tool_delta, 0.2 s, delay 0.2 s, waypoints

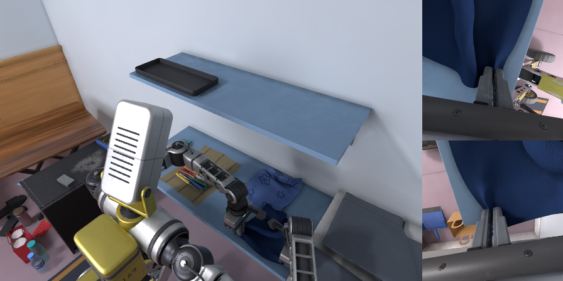R 237 857 406, 1 100 1, 58 -2 82, 4. L 86 856 523, 10 99 -7, -65 1 -76, 4. Base. Camera 873, -2 63 78, 100 3 0

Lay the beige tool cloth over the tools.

R502503460474500512496 L503489461523497503496 B500500500
